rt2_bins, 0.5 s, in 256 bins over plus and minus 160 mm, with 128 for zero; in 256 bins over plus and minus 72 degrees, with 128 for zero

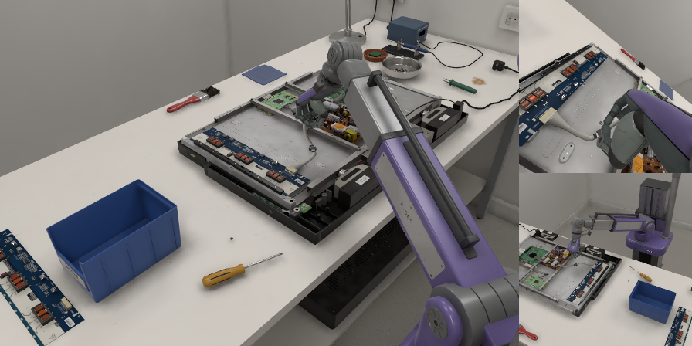R 632 -239 933, -21 7 -98, 98 0 -21, 0, tips 18 40 103, 20 53 102, 7 33 70, -8 29 65, -17 31 57. Camera -45 626 1596, 57 -56 -59, -71 -70 -2

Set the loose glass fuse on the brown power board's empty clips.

0 124 37 128 130 128 127 255 128 128 128 128 128 128 128 128 128 128 128 128 128 128 128
